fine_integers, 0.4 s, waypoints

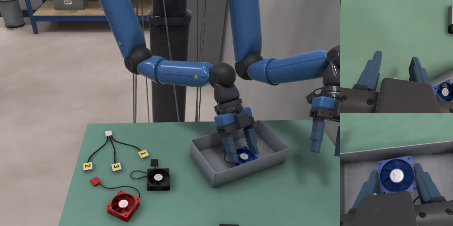R 484 218 43, 54 29 -79, 48 -87 0, 60. L 550 397 127, 62 -16 -77, -8 -99 14, 50. Camera 1093 20 631, -80 -1 -60, -2 100 1
48355,21841,4292,-27413,-7095,-9380,5973,55009,39729,12673,28070,-427,9927,4970

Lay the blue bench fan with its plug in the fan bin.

48401,21770,2824,-27400,-7104,-9387,7517,55003,39713,12678,28069,-428,9929,4970
